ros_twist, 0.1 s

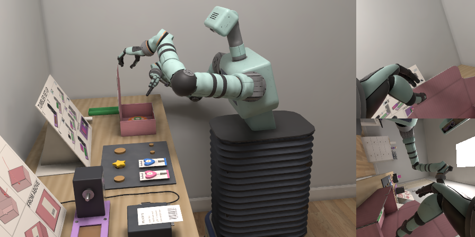R 482 -143 138, 50 62 -60, -20 76 62, 81, tips 13 -10 103, 18 89 104, 3 90 105. L 576 6 302, 33 -42 -85, -93 0 -37, 26, tips 13 -20 104, 17 -59 105, 4 -59 105. Base. Camera 563 1688 690, -11 -93 -36, -99 12 -3

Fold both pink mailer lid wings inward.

right_twist: {linear: {x: 0.001, y: 0.053, z: -0.022}, angular: {x: 0.00, y: 0.00, z: 0.00}}
right_gripper: {position: 0.081}
right_thumb: {thumb_x: 0.000, thumb_y: 0.000, thumb_z: 0.000}
right_index: {index_x: 0.000, index_y: 0.000, index_z: 0.000}
right_middle: {middle_x: 0.000, middle_y: 0.000, middle_z: 0.000}
left_twist: {linear: {x: 0.076, y: 0.006, z: -0.004}, angular: {x: 0.00, y: 0.00, z: 0.00}}
left_gripper: {position: 0.027}
left_thumb: {thumb_x: 0.000, thumb_y: 0.000, thumb_z: 0.000}
left_index: {index_x: 0.000, index_y: 0.000, index_z: 0.000}
left_middle: {middle_x: 0.000, middle_y: 0.000, middle_z: 0.000}
cmd_vel: {linear: {x: 0.000, y: 0.000}, angular: {z: 0.00}}
